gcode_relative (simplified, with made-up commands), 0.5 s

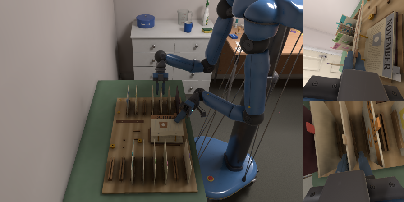R 448 -66 86, 1 53 -85, 100 0 1, 26. L 373 214 104, 64 73 -23, 0 -30 -95, 6. Base. Camera 525 1143 973, -1 -79 -62, -100 2 0

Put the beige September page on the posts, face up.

T1 G91 G1 X0.0 Y9.4 Z-3.3 A0.0 B0.0 C0.0 S0.5
T2 G91 G1 X0.2 Y-0.1 Z-20.8 A0.0 B0.0 C0.0 S0.0
